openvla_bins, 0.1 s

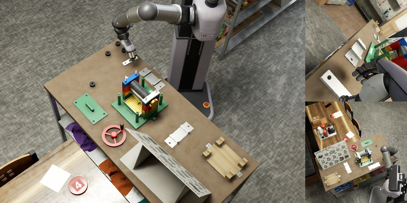R -126 -260 2059, -8 56 83, 62 68 -40, 44, tips 13 11 104, 17 68 106, 3 67 105, -11 68 102. Base. Camera 1646, 6 -54 -84

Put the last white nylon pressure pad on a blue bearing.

128 128 128 128 128 128 139 128 128 128 128 128 128 128 128 128 128 128 128 128 128 128
